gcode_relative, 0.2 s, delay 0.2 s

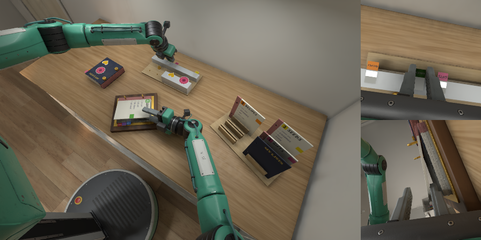R 495 30 66, -31 95 -9, -12 -13 -98, 31. L 799 208 49, 41 7 -91, 20 -98 1, 18. Base. Camera 344 -337 659, 33 36 -87, 70 -71 -3

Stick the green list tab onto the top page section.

T1 G91 G1 X-5.2 Y-20.0 Z4.6 A-0.3 B-0.2 C0.0 S31.2
T2 G91 G1 X-13.0 Y-6.8 Z15.6 A0.0 B0.0 C-5.7 S16.0
